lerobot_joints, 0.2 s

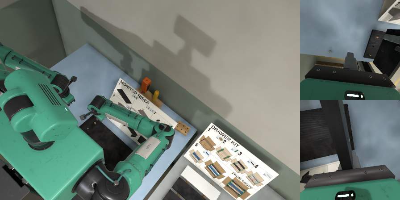R joints 61 2 -105 96 57 -70 -77, 372 151 106, 1 16 -99, 2 99 16, 16. L joints 44 74 -86 138 51 -72 68, 302 301 170, 0 -3 -100, -2 -100 3, 0. Torso joints 848. Base. Camera 14 -324 1378, 45 22 -86, 63 -77 14
{"right_j1.pos": 61.5, "right_j2.pos": 1.6, "right_j3.pos": -104.7, "right_j4.pos": 95.9, "right_j5.pos": 57.1, "right_j6.pos": -70.5, "right_j7.pos": -77.3, "right_grip.pos": 14, "left_j1.pos": 43.9, "left_j2.pos": 73.9, "left_j3.pos": -85.8, "left_j4.pos": 138.2, "left_j5.pos": 50.9, "left_j6.pos": -72.5, "left_j7.pos": 68.4, "left_grip.pos": 0, "t1.pos": 847.6, "forward.pos": 0.0, "left.pos": 0.0, "turn_left.pos": 0.0}

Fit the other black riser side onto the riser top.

{"right_j1.pos": 60.7, "right_j2.pos": -4.0, "right_j3.pos": -107.1, "right_j4.pos": 90.1, "right_j5.pos": 59.2, "right_j6.pos": -76.2, "right_j7.pos": -76.8, "right_grip.pos": 0, "left_j1.pos": 43.8, "left_j2.pos": 73.2, "left_j3.pos": -86.0, "left_j4.pos": 138.3, "left_j5.pos": 50.0, "left_j6.pos": -73.8, "left_j7.pos": 69.3, "left_grip.pos": 0, "t1.pos": 847.6, "forward.pos": 0.1, "left.pos": 0.1, "turn_left.pos": 0.0}
